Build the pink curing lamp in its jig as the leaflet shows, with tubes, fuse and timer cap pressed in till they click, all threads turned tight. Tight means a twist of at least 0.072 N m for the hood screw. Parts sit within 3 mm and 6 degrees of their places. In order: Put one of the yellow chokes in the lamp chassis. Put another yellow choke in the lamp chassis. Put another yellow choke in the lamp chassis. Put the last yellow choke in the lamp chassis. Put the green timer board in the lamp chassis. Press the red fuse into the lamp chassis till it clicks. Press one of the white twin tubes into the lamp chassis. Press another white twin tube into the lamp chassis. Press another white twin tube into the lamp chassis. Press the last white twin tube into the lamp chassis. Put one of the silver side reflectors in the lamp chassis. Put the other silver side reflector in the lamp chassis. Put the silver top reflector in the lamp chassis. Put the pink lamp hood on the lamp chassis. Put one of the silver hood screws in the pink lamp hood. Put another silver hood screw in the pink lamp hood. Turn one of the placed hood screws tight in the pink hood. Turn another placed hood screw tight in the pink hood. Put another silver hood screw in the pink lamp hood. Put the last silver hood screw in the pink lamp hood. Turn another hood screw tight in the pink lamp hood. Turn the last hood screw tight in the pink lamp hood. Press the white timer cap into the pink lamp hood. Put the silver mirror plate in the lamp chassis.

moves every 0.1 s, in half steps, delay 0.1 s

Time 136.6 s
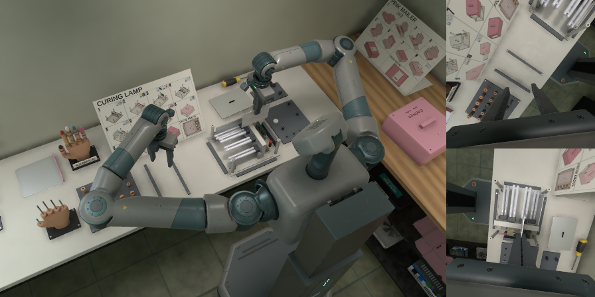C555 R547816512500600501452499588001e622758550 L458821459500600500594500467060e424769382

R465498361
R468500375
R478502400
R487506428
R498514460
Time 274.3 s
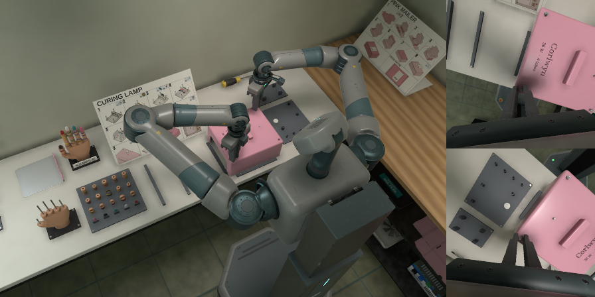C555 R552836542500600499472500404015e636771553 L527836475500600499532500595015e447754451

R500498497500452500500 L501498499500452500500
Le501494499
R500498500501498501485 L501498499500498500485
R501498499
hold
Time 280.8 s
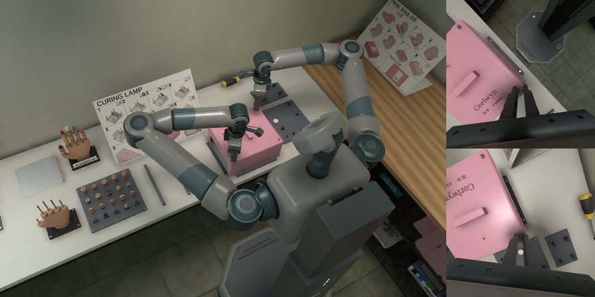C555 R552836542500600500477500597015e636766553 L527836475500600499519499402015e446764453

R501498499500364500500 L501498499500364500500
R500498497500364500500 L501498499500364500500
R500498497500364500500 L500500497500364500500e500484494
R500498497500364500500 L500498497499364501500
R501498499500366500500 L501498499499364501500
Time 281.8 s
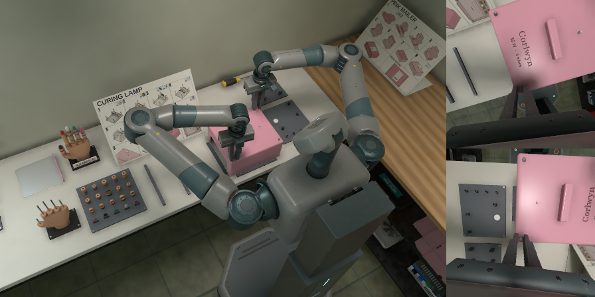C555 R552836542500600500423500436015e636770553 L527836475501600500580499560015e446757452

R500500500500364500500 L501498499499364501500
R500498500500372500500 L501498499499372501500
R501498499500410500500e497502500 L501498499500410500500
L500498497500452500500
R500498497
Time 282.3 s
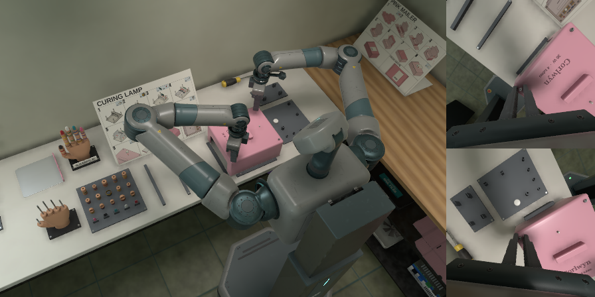C555 R552836542500600500491500400015e636771553 L527836475501600500513500599015e447753451

R500496497501496501485 L500498497500498500485
hold
R501498499500500500500
hold
hold
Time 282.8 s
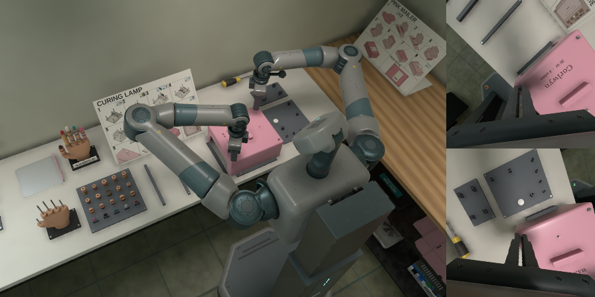C555 R552836543500600500493500400007e636771553 L527836475501600499512500599007e447753451

hold
hold
R501498496500546500500 L501500499500544500500e499504501
R501498496500590500500 L501500499500590500500
R501498496500626500500 L501500499501624499500
R501498496500634500500 L501500499501632499500
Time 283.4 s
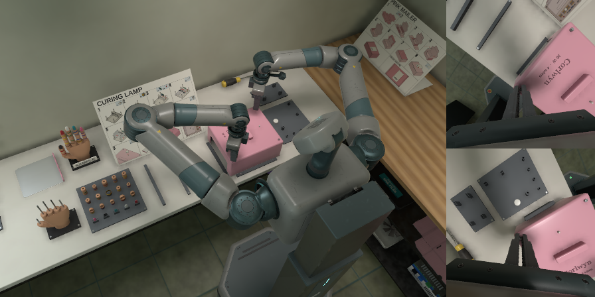C555 R552836543500600500463500407007e636770553 L527836475500600499542501591007e447755452

R501498496500636500500 L501500499501634499500e494520500
R501498496500636500500 L501500499501636499500
R503498497500636500500e496488499 L501498499501636499500
R503498497500636500500 L501498499501636499500
R503498497500636500500 L501498499501636499500e494524500
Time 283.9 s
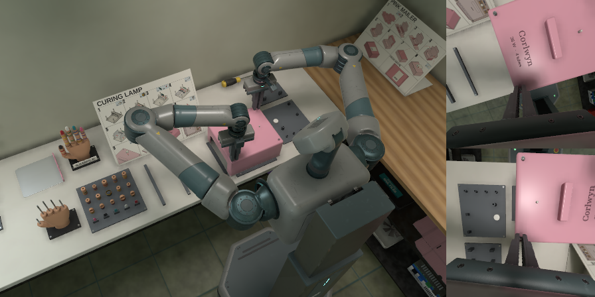C555 R552836543500600500400500493007e636769553 L527836475500600499600500503007e446759452

R503498497500636500500 L501498499501636499500
R503498497500636500500 L503498500501636499500e497516500
R503498497500636500500 L503498500501636499500
R503496497500636500500e496490499 L503498500501636499500
R503496497500636500500 L503498500501636499500
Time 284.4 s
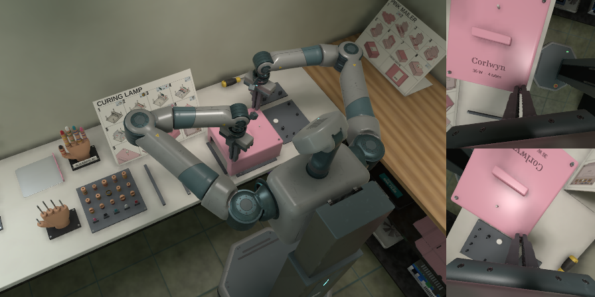C555 R552836543500600501441500581007e636767553 L527836475500600499555500416007e446762453

R503496497499636501500 L503498497501636499500e496520499
R503496497499636501500 L503498497501636499500
R504496496500636500500e499488499 L503498497501636499500
R504496496500634500500 L503498497499636499500
R503496494499634499500 L503498497499636499500e497518500
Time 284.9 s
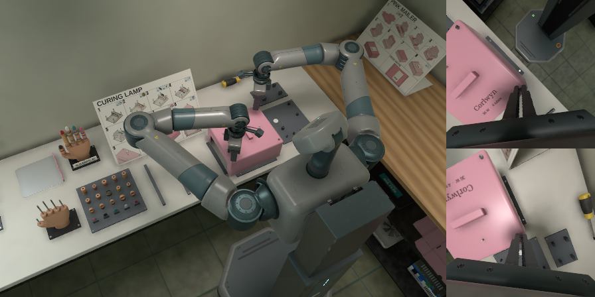C555 R552836543500600500538500593007e637765552 L527836475500600500458500409007e445767453

R503496494499636499500 L503498497500636500500
R503496494499636499500e496488499 L503498497501636499500
R503496494500636500500 L503498497501636499500
R503496494500636500500 L503498497501634499500e496520499
R503496494500636500500 L503498497501634499500
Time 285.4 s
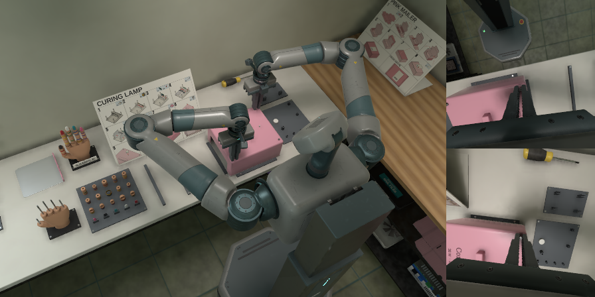C555 R552836543500600501599500517007e636762552 L527836475500600500401500488007e445770454

R503496494499636499500 L503498497501636499500e499514499
R503496494499636499500e494486497 L503498497500636500500
R503496494499636499500 L503498497500636500500
R500496494500628500500 L503498497500628500500
R500496494500590500500 L503498497501590499500
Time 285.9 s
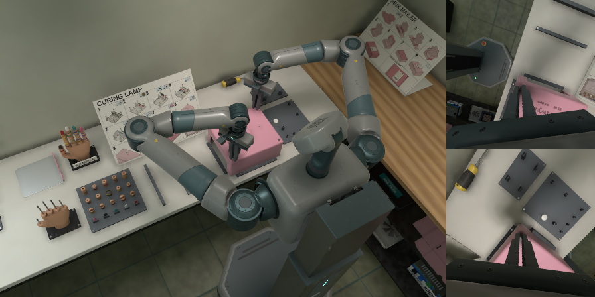C555 R552836543500600500567500425007e636759551 L527836475500600499437501577007e446773454

R500498494500546500510 L503500497501548499510
R501498496500514500508 L501500499501516499507
hold
hold
R501498499499492501500 L500498500500492500500
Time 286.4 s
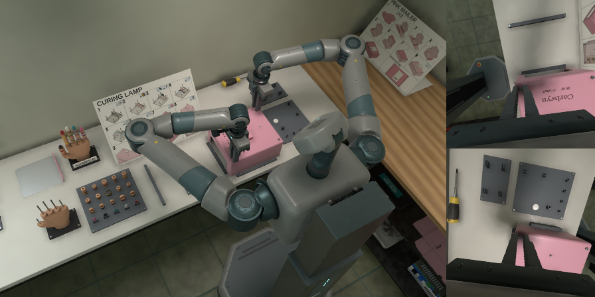C555 R552836542500600500550500413015e636758551 L527836475501600500454500589014e445775454

R500498497500454500500 L501498499500454500500e501492499
R500498497500412500500e499508501 L500498497499410501500
R500498497500380500500 L500498497499378501500
R501498499500368500500 L500498497500368500500
R501498499500364500500 L501498499500366500500e498488496
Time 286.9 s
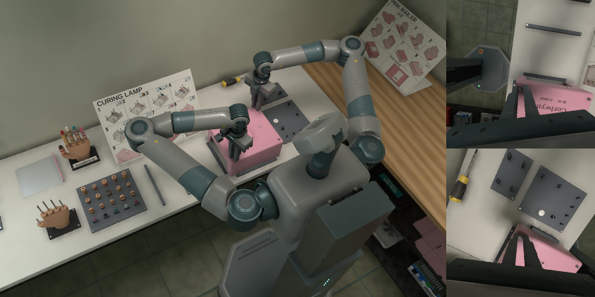C555 R552836542500600500586500449015e636760552 L527836475500600499416501555014e445772454

R501498499500364500500 L501498499500364500500
R501498499500364500500e496510502 L501498499499364501500
R500498497500366500500 L503498497499364501500
R500498497500364500500 L501498499500364500500e498484496
R500498497500364500500 L500498497500364500500
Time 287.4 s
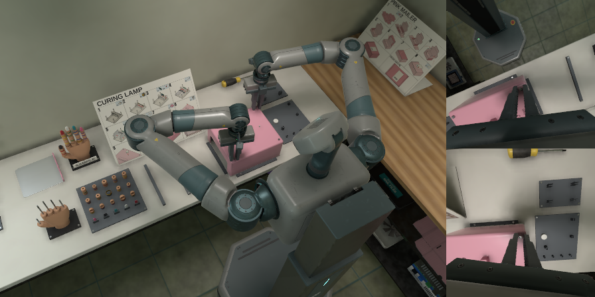C555 R552836542500600500584500555015e636763552 L527836475500600499414500449014e446769454

R501498499500364500500 L500498497500364500500
R501498499500364500500 L500500497500366500500e497486494
R501500499500364500500 L501500499500366500500
R501498499500364500500 L501498499500364500500
R501498499500366500500e499510501 L501498499500364500500e498488496
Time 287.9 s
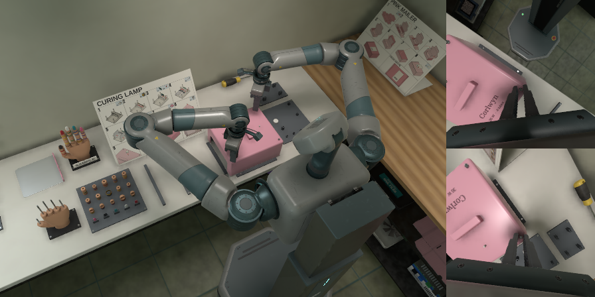C555 R552836542500600500497500600015e636766552 L527836475500600500498500400014e445765453

R501498499500366500500 L501498499500364500500
R500498497500364500500 L500498497499364501500e500484497
R500498497500364500500 L501498499499364501500
R500498497500364500500 L501498499500364500500e501480496
R501498499500364500500 L501498499500364500500
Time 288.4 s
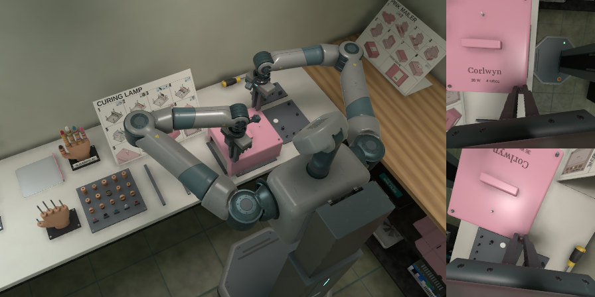C555 R552836542500600500414500551015e636768553 L527836475500600499584499446014e446762453

R501498499500364500500e494508500 L500498497500364500500
R501498499500364500500 L500498497500364500500
R500498497500366500500 L501500499499366501500e501482499
R501498499500366500500 L501498499499366501500
R501498499500364500500 L501498499499366501500
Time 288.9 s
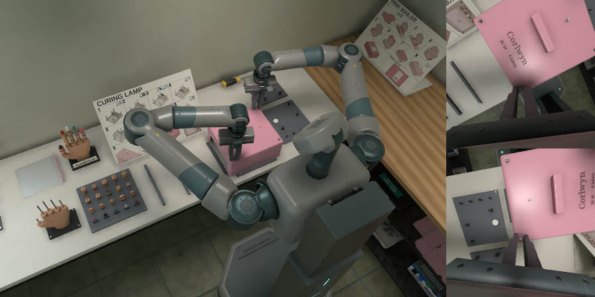C555 R552836542500600500407500463015e637770553 L527836475501600499594500533014e446757452

R501500499500364500500 L501498499500364500500
R500498497501364499500e494506500 L500498497500364500500e503480494
R499498499501372499500 L500498497500372500500
R500498497501410499500 L500498497499410501500
R501498499500452500500 L501500499499452501500
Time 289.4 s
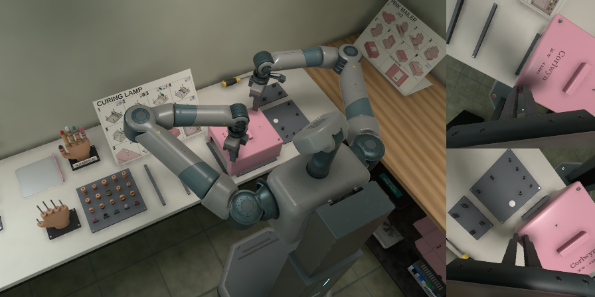C555 R552836542500600500486500401015e636771553 L527836475501600500519500598014e447754451

hold
R501498499500498500485 L501498499500496500485
hold
hold
hold
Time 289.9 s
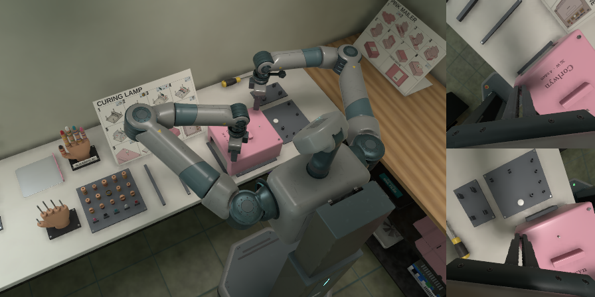C555 R552836543500600500492500400007e636771553 L527836475501600499512501599008e447753452

hold
hold
hold
hold
hold
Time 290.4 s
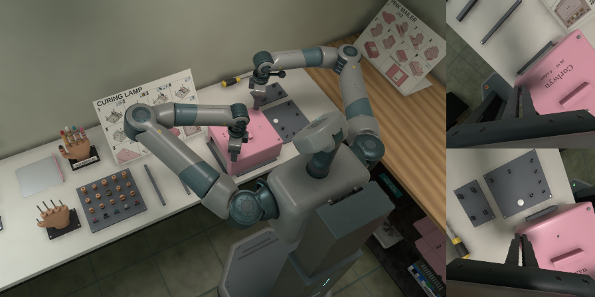C555 R552836543500600500492500400007e636771553 L527836475501600499512501599008e447753452

hold
R501498496499540501500 L500496497500546500500
R501498496499582501500 L500496497503592500500
R501498496500614500500e499492499 L500496497501626499500e493522499
R500498497500620500500 L501496499501632499500
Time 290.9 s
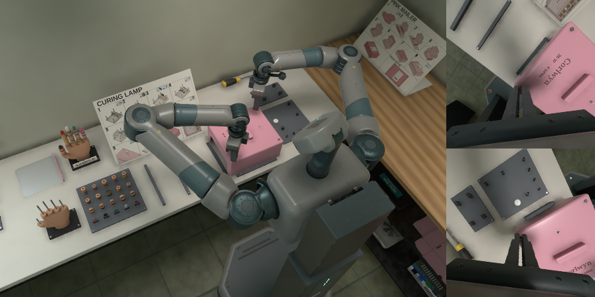C555 R552836543500600500456500410007e636771553 L527836475501600499551500586008e447756452

R500498497500622500500 L501496499501634499500
R500498497500622500500 L501496499503636500500e494518500
R500498497500622500500 L501496499501636499500
R500498497500622500500 L501496499501636499500
R501498499500624500500e499492499 L501496499501636499500e497518500
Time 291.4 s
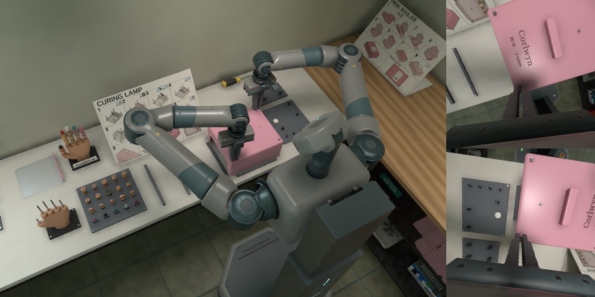C555 R552836543500600500402500479007e636770553 L527836475500600499600500502008e446760452

R501498499500620500500 L501496499501630499500
R503498497500596500500 L501496499501606499500
R503498497500570500500 L503496500501576499500
R503498497500550500500 L503496500500556500500
R503498497500542500500 L503496500500548500500
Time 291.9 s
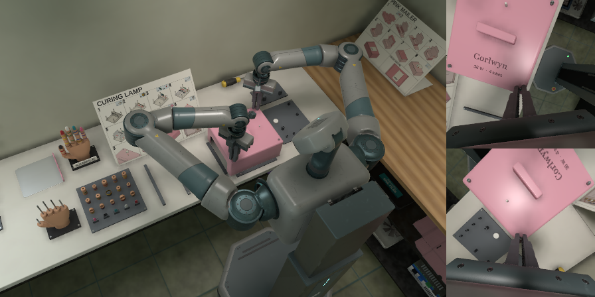C555 R552836543500600500411500546007e636768553 L527836475500600499575499434008e446763453

R503498497500540500500 L503496500500546500500e500500500
R503498497500538500500 L503496500501550499500
R503498497500526500500 L503496500501574499500
L504496498501602499500
L503496497501624499500e497520500
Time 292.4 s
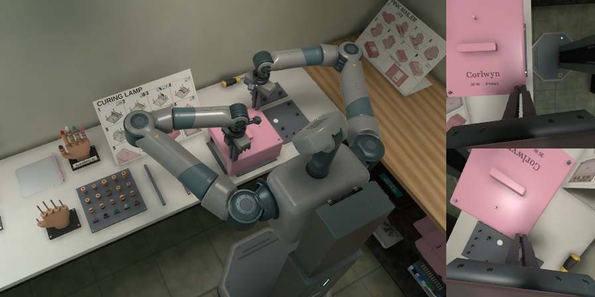C555 R552836543500600500424500565007e636768553 L527836475500600499535499407008e446764453

R503498497500500500500 L504496498501634499500
L503496497501636499500e494518497
L503496497501636499500
L503496497501636499500e499514499
L503496497501636499500
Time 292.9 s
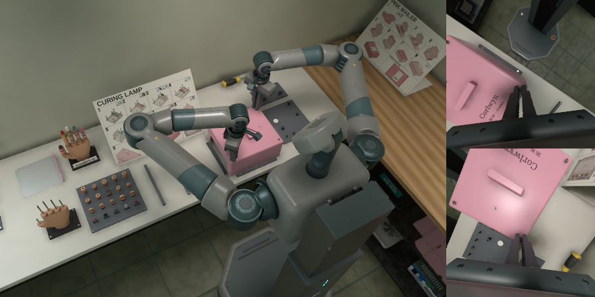C555 R552836543500600500424500565007e636768553 L527836475500600500440500420008e445768453

L503496497500636500500
L503496497500632500500
L503496497500606500500e497514500
L501496499500576500500
L501498499500556500500
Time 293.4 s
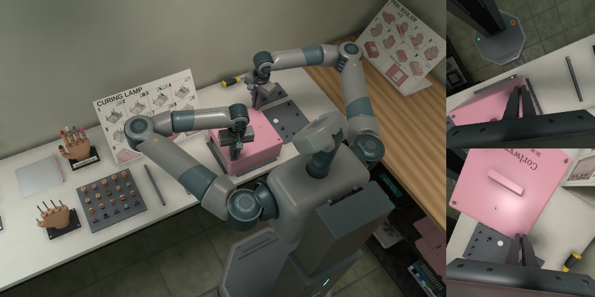C555 R552836543500600500424500565007e636768553 L527836475501600500401501489008e445771454

R501498499500500500500 L501498499500480500500
hold
hold
hold
hold
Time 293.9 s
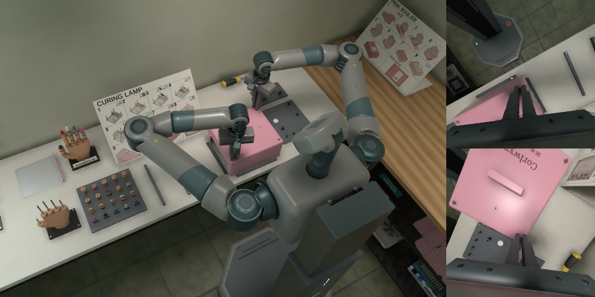C555 R552836543500600500424500566007e636768553 L527836475501600500401501485007e445771454

R501498499500542500500
R501498499500586500500
R501498499500618500500
R503498497500626500500e496490499
R503498497500628500500
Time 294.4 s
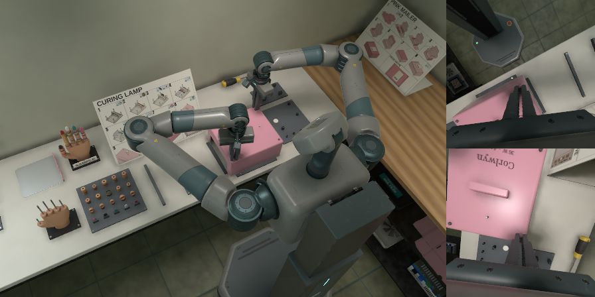C555 R552836543500600500473500596007e636767553 L527836475501600500401501485007e445771453

R503498497500630500500
R501498496500630500500
R501498496500624500500
R501498496500600500500
R501498496499572501500e496492499
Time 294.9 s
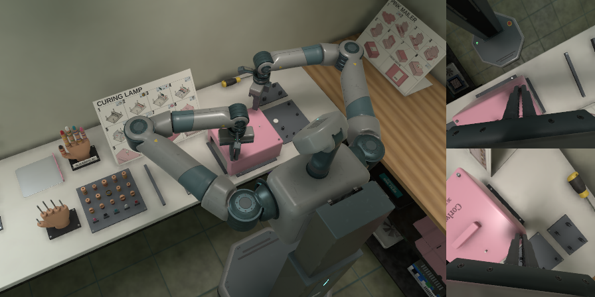C555 R552836543500600501560500580007e636766552 L527836475501600499401501485007e445771453

R501498496499552501500
R501498496499544501500
R501498496500542500500
R501498496500548500500
R501498496499572499500
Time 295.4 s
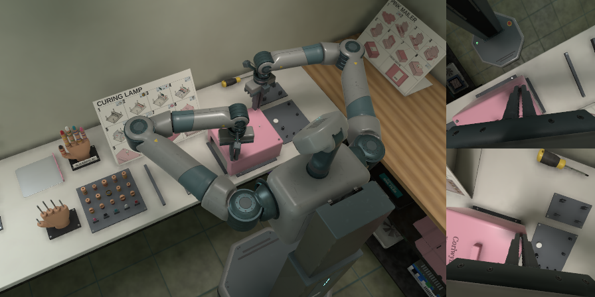C555 R552836543499600501585500553007e637764552 L527836475501600499401501485007e445771453

R501498496499594499500
R500498497500590500500
R501498499500478500500
hold
hold
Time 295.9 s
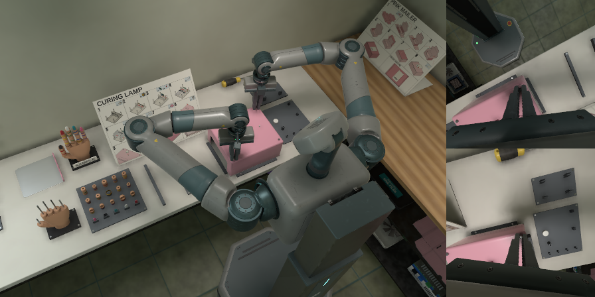C555 R552836543500600500596500529007e636764552 L527836475501600499401501485007e445771453

hold
hold
R501498499501500501510 L500498497500500500510
R501498499501500501508 L500498497500500500508
hold
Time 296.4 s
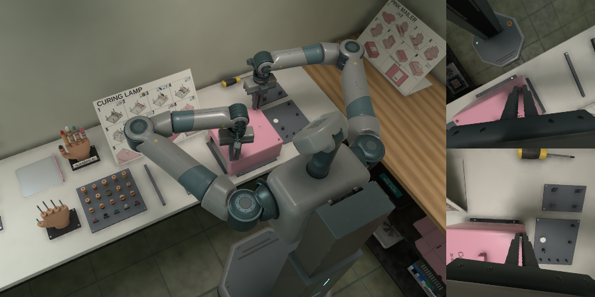C555 R552836543499600500592500538017e637765552 L527836475501600499401501485015e445771453

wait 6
R501498499
hold
hold
R501482499 L501482499
R503466497 L501466499
R510456498500494500500 L494454497500494500500
R518462498500486500500 L481458494500488500500
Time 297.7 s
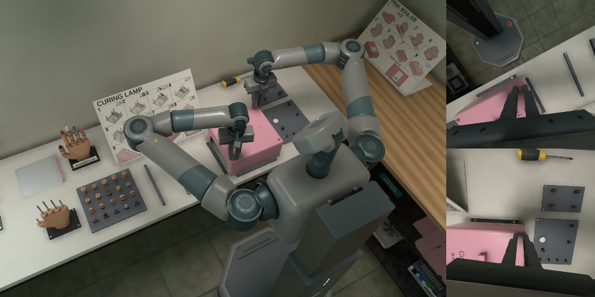C555 R552833543499600501592500538016e637763552 L527833475501600499401501485015e445768453

R538478500499470499500 L457468488500472500500
R557496501499456499537e551504498 L433478481500456500540
R577516503499440499500e569512496 L403484476501438501540
R586534504500432500500e582526494 L383484471501424501533
R584562504500434500500 L370484467499416501500
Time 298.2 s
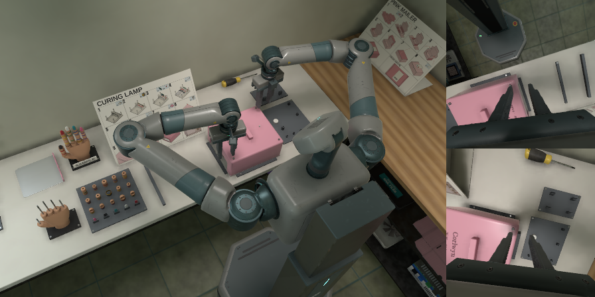C555 R563831544500600500577500563053e650763551 L514827472501600500410501457060e434765435

R572586501500444500500 L363482466499412501500e441498342
R557600501500456497500 L360482466499410501500
R543600501500466497500 L360482466500410503500
R530580500501478499500 L363484466500410503500
R520556499500486500500 L364484467500412503500
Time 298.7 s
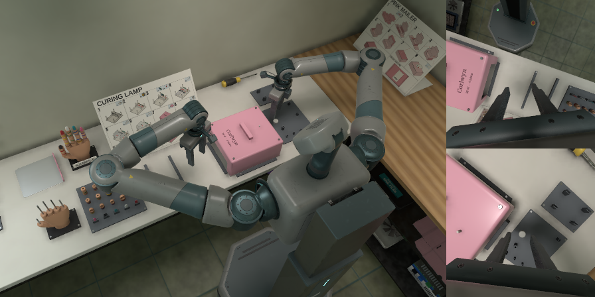C555 R576850544501600500549500587053e661775550 L484823465501600500456500410060e425766402

R513530498500492500500 L376484470499420501500
L394486473499432501500e497504415
L420488481500448503500
L444492487500464503500
L471494493500480503500
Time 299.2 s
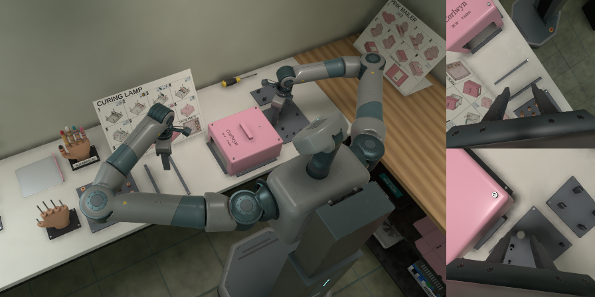C555 R578856544501600500544500590053e662777550 L459821459500600500510500400060e424768383

L488496495
hold
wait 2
L503498500
hold
L504500501
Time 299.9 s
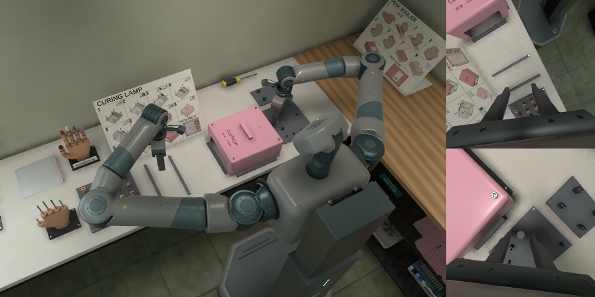C555 R578855544501600500545500590053e662777550 L457820459500600500513500401060e424768382

hold
hold
hold
R500512500501500501485
R500526500
R500534500
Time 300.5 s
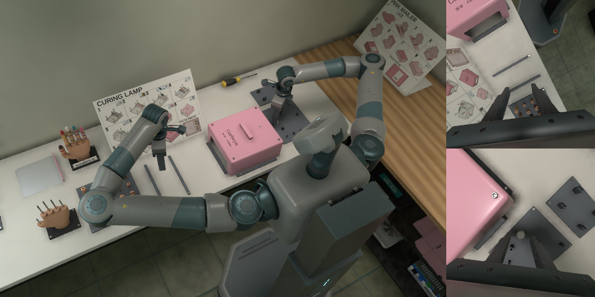C555 R578857544500600500545500590038e662778550 L458821459500600500513500401060e424768383

R500532500
R501522499
hold
hold
hold
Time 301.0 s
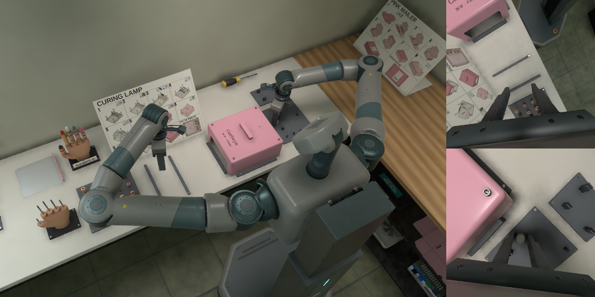C555 R578862544500600500545500590038e661781550 L458821459500600500513500401060e424768383

R501498499499500501462
hold
hold
R501498499500500500500
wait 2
R501480499
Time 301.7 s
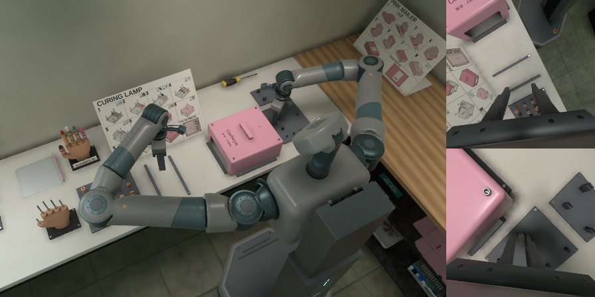C555 R578862544500600500545500590022e662781550 L458821459500600500513500401060e424768383

R500460497e496476502
R493432490500498500500e490462502
R484414479500496500500e480450504
R476396467500494500500 L501498499
R472386463500494500500
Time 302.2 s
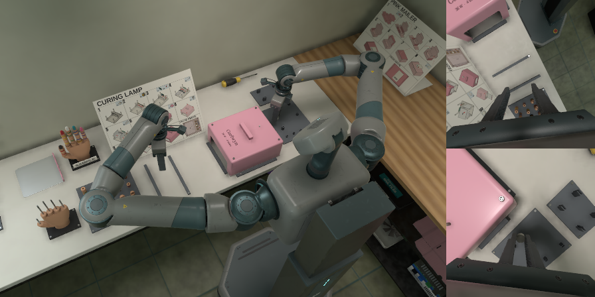C555 R575848542500600500543500590022e660773550 L458821459500600500513500401060e424768383

R474396463
R476414467499496499500
R478442468499496499500
R478466468500494500500
R467482456500492500500
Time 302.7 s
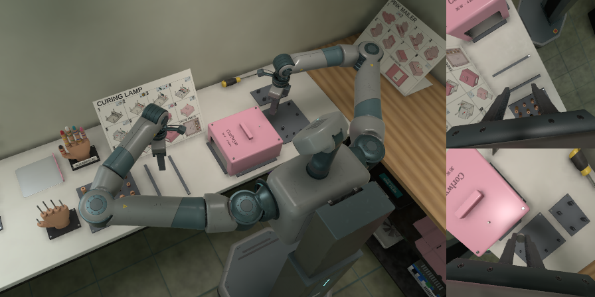C555 R569831534500600500540500592022e653764551 L458821459500600500513500401060e424768383

R455486442500490500500e435482505
R442486427500488500500e417480505
R438488423500486500500e411478502
R448494433499488501500e424490500
R461500451499492501500
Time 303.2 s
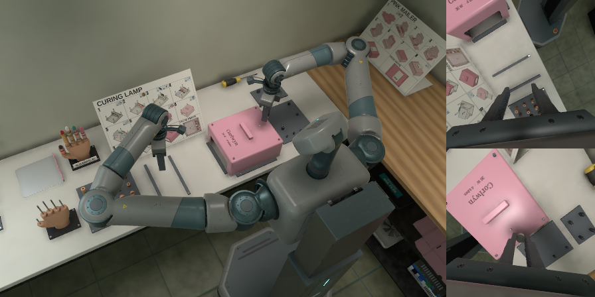C555 R557829519501600500531500595022e637760551 L457821459500600500513500401060e424768383

R480514471499496501500
R494524486
R501522496
hold
hold
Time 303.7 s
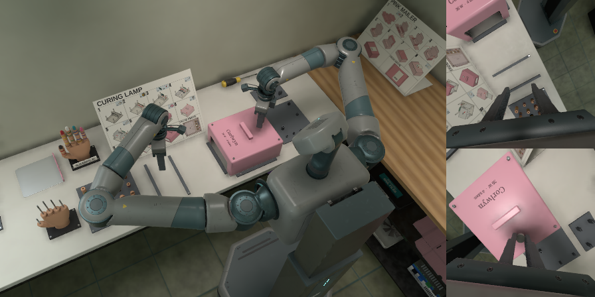C555 R555833517500600500530500595022e632762552 L458821459500600500513500401060e424768383

R501498499
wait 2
R501502499
R501508499
R503512497
R503514500
